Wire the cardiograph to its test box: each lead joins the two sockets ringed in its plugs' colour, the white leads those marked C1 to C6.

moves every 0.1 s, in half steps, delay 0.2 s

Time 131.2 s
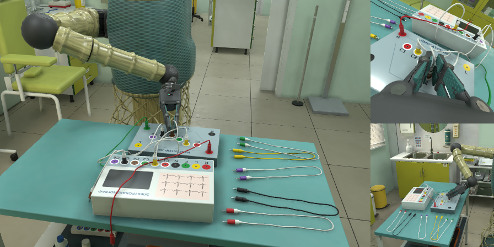C528 R487641512509553416401500489012e380560524

R500500500500500500507
R500500500
hold
R499498502
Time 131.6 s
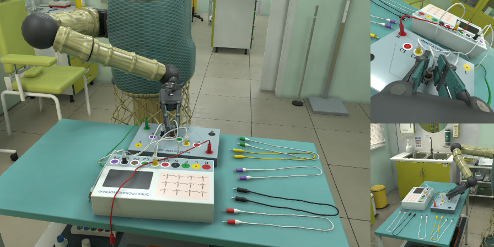C528 R488641512509553416401500489019e380560524

R499490508
R498480516
R498466527e497474503
R496454531500496500500e497466507
R494442519499490502500e476452512
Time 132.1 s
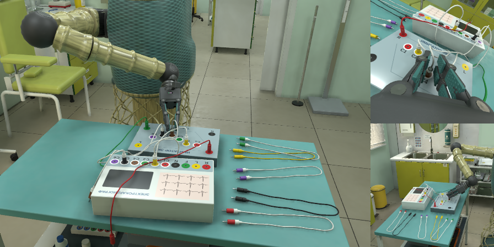C528 R487638515509553416401500489019e379557524

R493430501498482504500
R487424484498472504500
R480422470498466506517
R464442455498462506500
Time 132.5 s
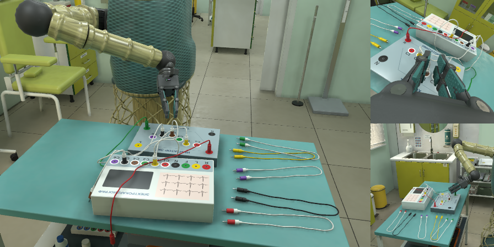C528 R486624517517553417402498479019e370545529

R450462443496460505500
R435482432496462505500
R427494425496462505500
R427498425494460504500
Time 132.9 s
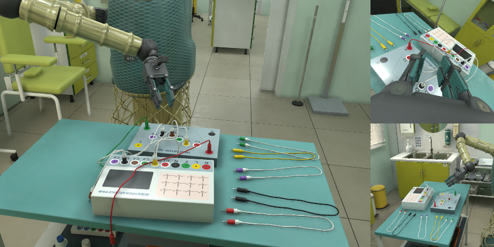C528 R477613507537552423412493453036e342537540

R425498424494460504500
R425500426495462502500e415484565
R425500424495462502500e438478557
R425500424495462502500e457474547
